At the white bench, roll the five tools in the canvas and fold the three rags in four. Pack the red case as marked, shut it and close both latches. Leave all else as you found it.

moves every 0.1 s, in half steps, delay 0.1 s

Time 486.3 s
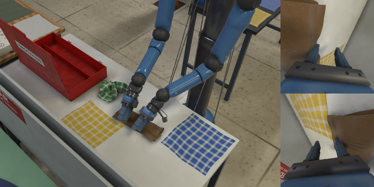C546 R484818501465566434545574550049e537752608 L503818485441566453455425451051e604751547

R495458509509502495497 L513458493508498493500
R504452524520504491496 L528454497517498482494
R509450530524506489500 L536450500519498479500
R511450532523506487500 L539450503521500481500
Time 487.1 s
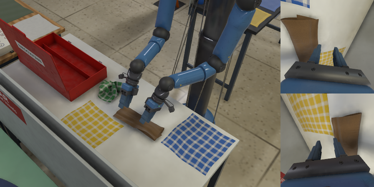C546 R486799510471584454556554563040e537752610 L514799485458584466443446438041e607752546

R516450531515502494500 L541450507508496483500
R518450529515502494500 L541450507507496485500
R516454528515504494500 L538454507507496485500
R514458524515502494496 L533458506507498485497
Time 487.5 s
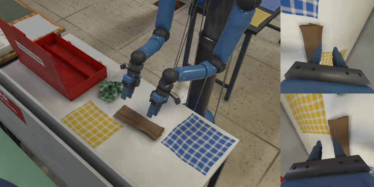C546 R489788517474590465560543567037e537752609 L523788486468590470440457433038e608752546

R511466519512502494500 L527466504506498489500
R509474515510502497500 L522476502503498493500
R505486509 L512486502502498494500
hold
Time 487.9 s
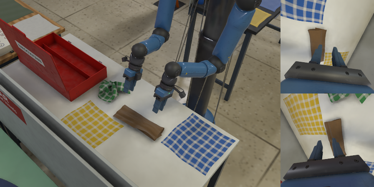C546 R492780522477594474562535570033e536751606 L530780488476594474437465431035e607752545

L500498500500500500500
hold
R498502499501500498511 L500502500500500500510
R500516497504498495500 L499518502504500498500
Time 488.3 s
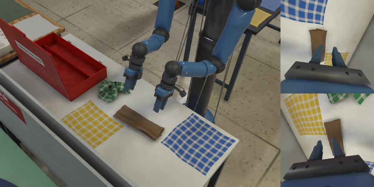C546 R492780522477594474562535570033e536751606 L530779488477594474437466430035e606752544

R499534494506498492529 L496536502508498496528
R500550490507496488500 L495550503512496494500
R500560490508494486529 L493562505516496492540
R500566490511494486500 L493566505517496491530
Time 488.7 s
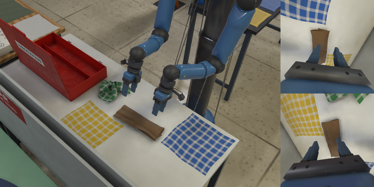C546 R492787521483596478563528573062e535750604 L529787488480596479437471427051e605751543

R499566489511496486517 L493566505515496491528
R500564490511496486500 L495566506515498491500
R502562491511496486500 L496564505516498492500
R503558493512496489500 L496558505515496491500
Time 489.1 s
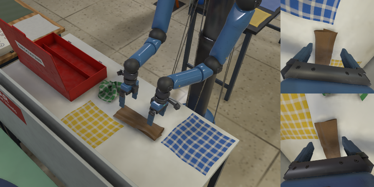C546 R492802518495599486562514577093e531747598 L528802489488599491438485423094e601749540

R504552495513496490500 L495552506513496490500
R504544495509498492500 L493544505511498493500
R501532496507498495500 L498534503507498495500
R501516498 L499516502502500497500
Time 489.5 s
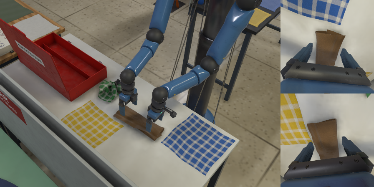C546 R492814517503600495561502579093e527743590 L527814490494600502439498421094e595746535

R502504501501500498500
L502498501500500500500
hold
R500498500
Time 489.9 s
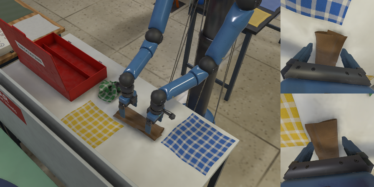C546 R493816517505600497561499579093e526741588 L527816491496600503439500421094e594745535

hold
R500502500 L498500499
R500504500 L500504500
R500506500 L500506500
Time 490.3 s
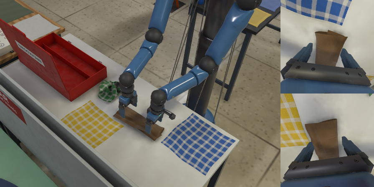C546 R492817517505600497561500579093e526741588 L527816491496600503439500420094e594745534

R500508500 L500510500
R500510500 L500510500
R498510499 L500510500
R500510500 L500510500
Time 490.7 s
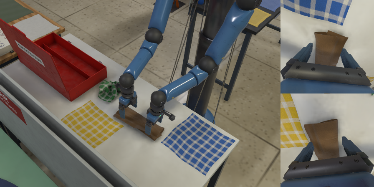C546 R492818517505600497561500579093e525741587 L527819490496600503439500420094e593745534

R500510500 L500512500
R500512500499500502500 L502510501
R500512500 L502510501
R502510501 L500512500
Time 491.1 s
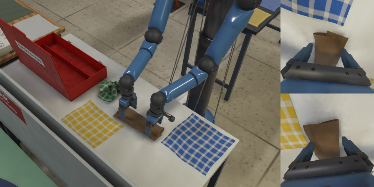C546 R492821516504600497561500579093e525741587 L527821490496600503439500420094e593745534

R500510500 L500510500
R500510500 L500510500
R500510500 L500510500
R500510500 L500508500
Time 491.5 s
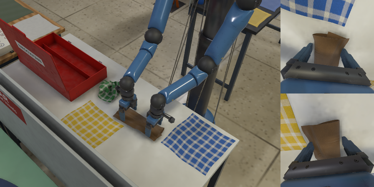C546 R492824516504600497561500579093e525740586 L527824490496600503439500420094e592744533

R500506500 L500508500
R500504500 L500506500
hold
hold
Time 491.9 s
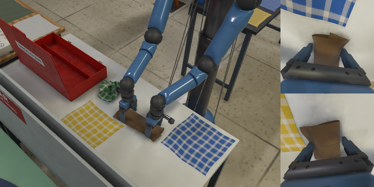C546 R492825516504600497561500579093e524739585 L527825490496600503439500421094e591744533

R500500500500500500496 L500500500500500500496
R498500499 L498500499
R500500497
L498500499
R500500500500500500496 L500500497501500498496
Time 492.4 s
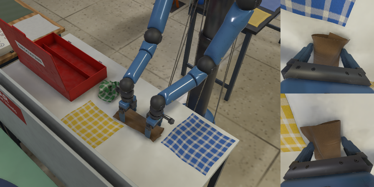C546 R492825516504600497561500579089e524739585 L526826490496600503439500421090e591744533

R498500499 L500498497
R498500499500500500496 L498498499500500500496
L498500499
R500500500500500500496 L498500499500500500496
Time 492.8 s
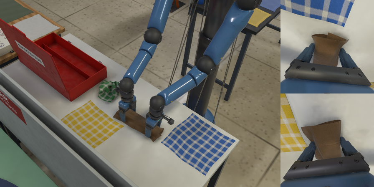C546 R492826516504600496561500579082e524739584 L526825490496600503439500420082e590743532

hold
R500500497500500500496 L498500499500500500496
L497500498
R498500499500500500496 L498500496500500500496
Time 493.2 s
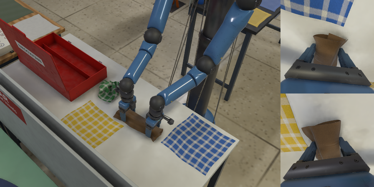C546 R492826515504600496561501579074e524738584 L526825489496600503439500420075e590743532

hold
R498500499502500501496 L498498499500500500496
R498500496 L497498498
R500500497500500500496 L497500498500500500496
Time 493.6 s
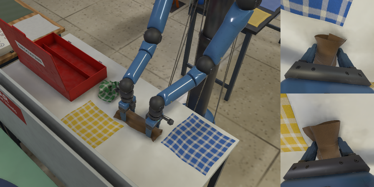C546 R492825515503600497561500579067e523738584 L526825489496600503440500420068e590743531

L500500497
R498500499501500498496 L500500497500500500496
hold
R498500499500500500496 L500500500500500500496
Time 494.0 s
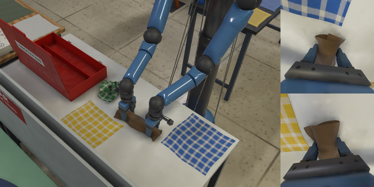C546 R491825515504600497561500579060e523737583 L525825488496600503440500420061e589742531

L500500500
R502500501500500500496 L500500500500500500496
hold
L500500500500500500497
